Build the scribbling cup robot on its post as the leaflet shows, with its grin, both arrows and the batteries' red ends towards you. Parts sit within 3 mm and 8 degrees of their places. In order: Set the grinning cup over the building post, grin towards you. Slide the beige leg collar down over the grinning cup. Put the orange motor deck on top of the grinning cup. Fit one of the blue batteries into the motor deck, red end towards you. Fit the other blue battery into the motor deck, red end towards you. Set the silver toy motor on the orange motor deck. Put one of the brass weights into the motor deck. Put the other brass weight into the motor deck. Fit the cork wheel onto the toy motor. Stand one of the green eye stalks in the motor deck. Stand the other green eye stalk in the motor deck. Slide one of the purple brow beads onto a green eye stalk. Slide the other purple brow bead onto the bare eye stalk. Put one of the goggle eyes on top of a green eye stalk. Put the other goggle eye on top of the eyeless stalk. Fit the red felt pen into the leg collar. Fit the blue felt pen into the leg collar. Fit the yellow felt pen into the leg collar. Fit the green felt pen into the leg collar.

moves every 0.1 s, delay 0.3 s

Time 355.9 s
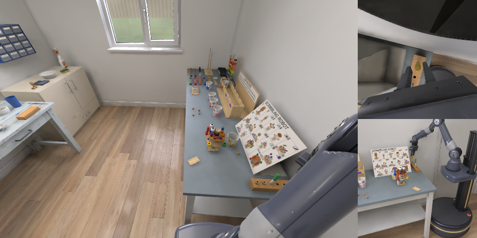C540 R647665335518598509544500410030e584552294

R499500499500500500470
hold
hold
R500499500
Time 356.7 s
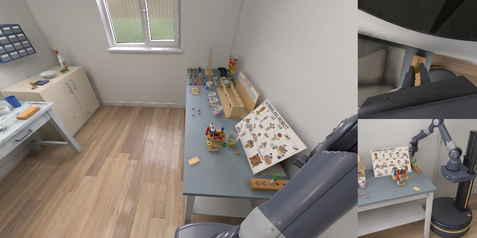C540 R647666335518598509544500410014e584552294

R500490500
R500481500
R499474499
R498471500
R491469504
R482469509500499500500
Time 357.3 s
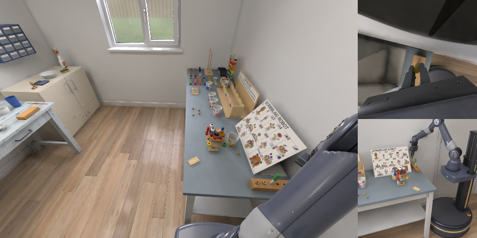C540 R647661335518598509544500410014e582549292

R471472515
R463475520500498500500
R458479523500498500500
R456481524500498500500
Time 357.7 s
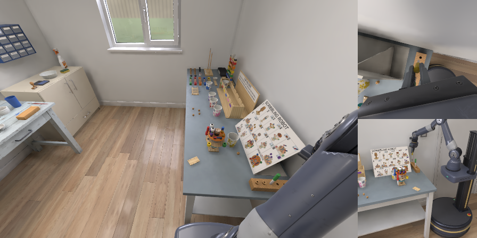C540 R642648338518598509545500411014e573544289

R456483524500498500500
R455485524500498501500
R455486525500498501500
R454486525500498500500
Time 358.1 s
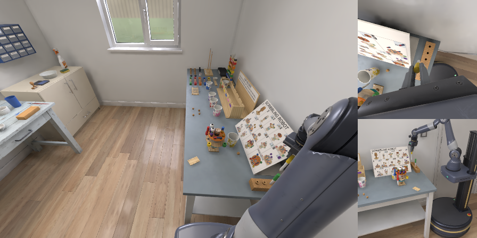C540 R624639348518598510548500412014e561539289

R455487525501498500500
R455488525501497500500
R455488525500497501500
R454488526500498501500
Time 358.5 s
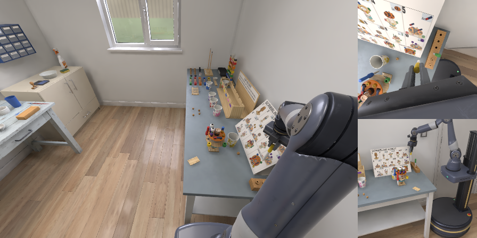C540 R601632361518598510551500414014e553537289

R455490525500498500500
R454491525500498500500
R454493525500497501500
R455495526501497501500
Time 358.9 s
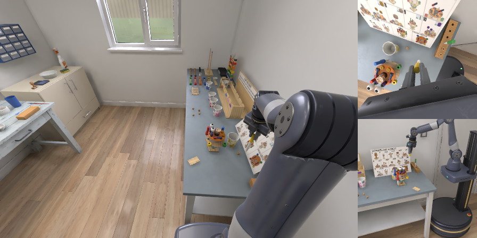C540 R582627372518598510554499416014e547537291

R455500526501498500500
R454505525500498500500
R458512522500498500500
R465520519501498501500
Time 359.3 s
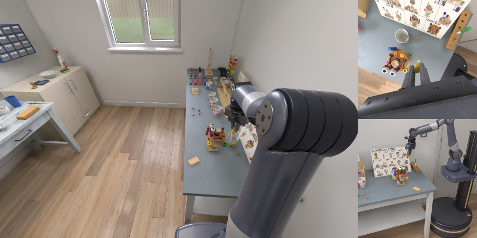C540 R561626383517598511557499418014e542539297

R477526513
R487528507
R495521503500499500500
R499511500
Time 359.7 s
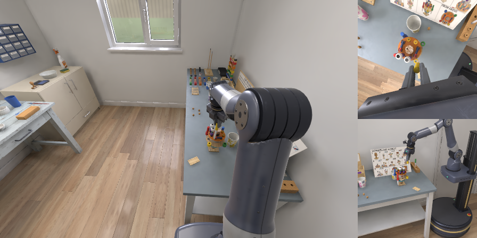C540 R546634392517598512559500419014e537544306

hold
hold
hold
hold
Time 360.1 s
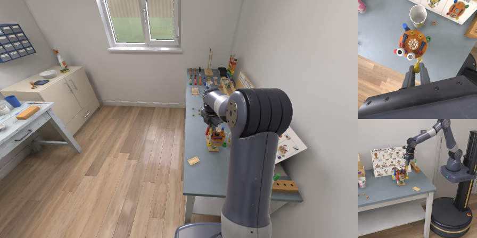C540 R545640392517598512559499420014e537545309

hold
R501499499
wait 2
R501500499
hold
R501500499
R501503498501500500500
R502508497
R502511497501500499500
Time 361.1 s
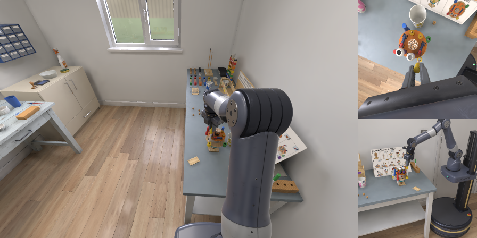C540 R545640392517598512559500420014e537545309

R501513498
R500517500
R500522500
R500525500
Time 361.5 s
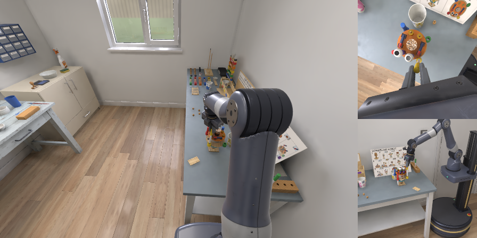C540 R546645392518598513559500420014e537546310

R500524500
R500523499
R500521499
R500514499
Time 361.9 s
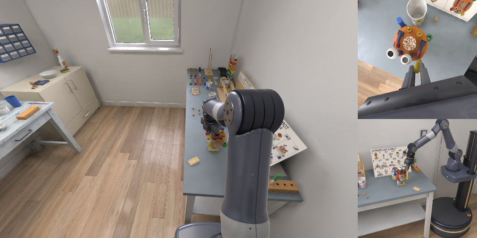C540 R545654392518598513559500419014e537549315

R500508499
R500505498502500498500
R499504498504500497500
R499506498503500497500
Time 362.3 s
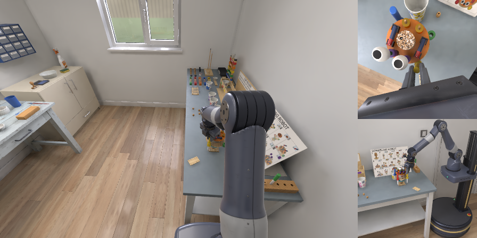C540 R545662392518598513559500419014e536551318

R500508499
R500511499500500500500
R500513499500500500500
hold
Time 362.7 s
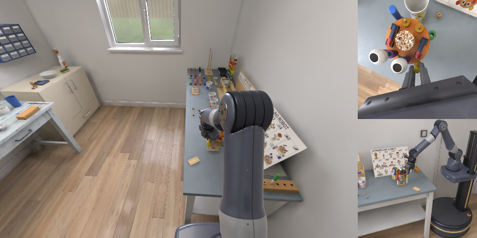C540 R545663392522596517559501419014e535551318

hold
R502505499498500502500
R502499499497500503500
R502497500496500504500
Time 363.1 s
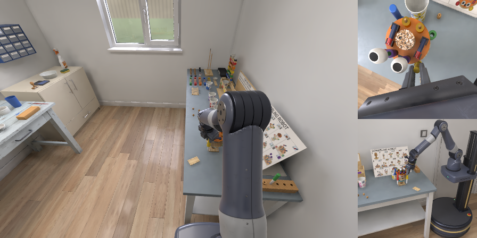C540 R545663392523596518559501419014e535551318

R502497500497500504510
hold
hold
hold
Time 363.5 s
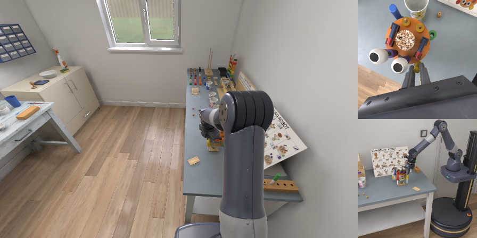C540 R545662392518597513559500419016e536551318

R501498499
R501494499499500500500
R501489499
R500483499
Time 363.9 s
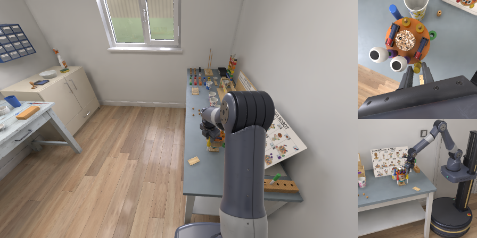C540 R545662392517598513559501419024e537551318

R501478499
R502470498
R505463496500500500506
R510460491500500501500
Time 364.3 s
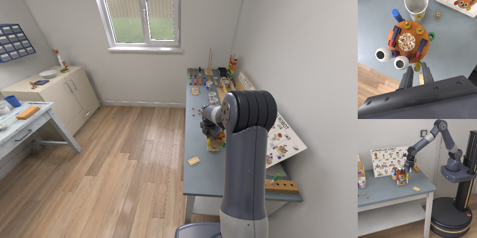C540 R545657392517598513559500419024e537549315

R517463487499499501500
R526473481498498501500
R532485476498498502500
R537494472498498503500
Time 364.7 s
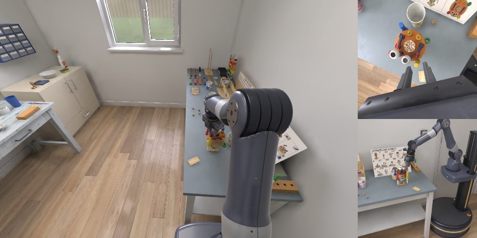C540 R550639389516598512560500420030e539543306

R539501470498497503500
R542504469498497502500
R542504469497497502500
R541504469497498502500
